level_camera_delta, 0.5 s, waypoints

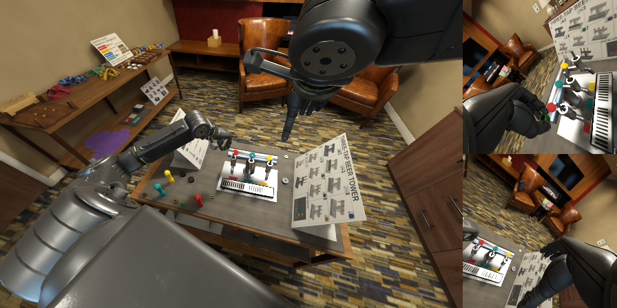R 128 205 258, 0 100 0, 49 0 87, 81, tips 13 -10 103, 18 89 104, 3 90 105, -11 90 102, -24 88 86. L -28 496 450, 0 100 4, -77 2 -64, 9, tips 12 -26 105, 20 -48 106, 5 -49 106, -9 -36 47, -18 -35 43. Base. Camera 774, 0 77 64, 100 0 0

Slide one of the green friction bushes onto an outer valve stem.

R500500500500500500500 L536512500496504500491t501489497i499506498m500504498r500500500l500500500 B500500500
